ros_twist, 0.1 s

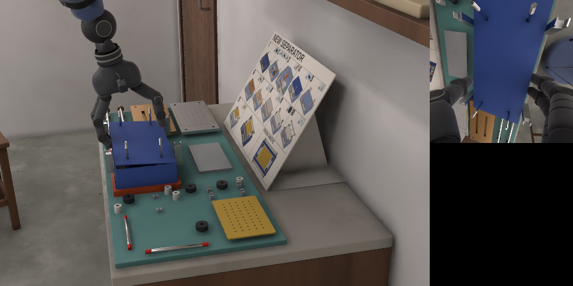R 606 45 105, 21 6 -98, -97 -11 -22, 115, tips 0 -70 177, 15 67 179, -15 67 178. Base. Camera 580 -1284 650, 15 90 -41, 98 -18 -2

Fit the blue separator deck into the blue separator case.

twist: {linear: {x: 0.000, y: 0.000, z: 0.000}, angular: {x: 0.00, y: 0.00, z: 0.00}}
gripper: {position: 0.115}
thumb: {thumb_x: 0.000, thumb_y: -0.018, thumb_z: 0.003}
index: {index_x: 0.000, index_y: 0.030, index_z: 0.000}
middle: {middle_x: 0.000, middle_y: 0.026, middle_z: -0.010}
cmd_vel: {linear: {x: 0.000, y: 0.000}, angular: {z: 0.00}}
